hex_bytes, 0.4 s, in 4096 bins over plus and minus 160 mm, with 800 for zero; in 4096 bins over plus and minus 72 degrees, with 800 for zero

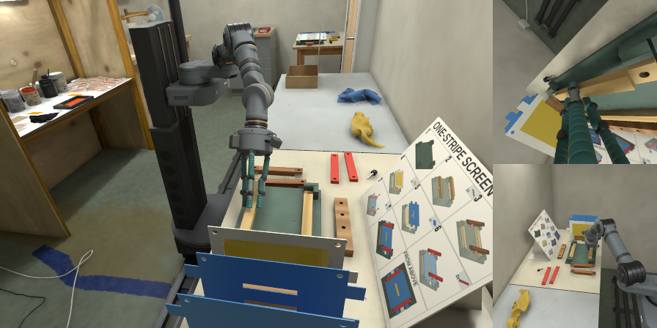R -22 507 630, -12 80 -59, 16 60 78, 30. Base. Camera 572, -4 52 85, 100 7 0

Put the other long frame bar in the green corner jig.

8298888AA8508037FBD73800800800
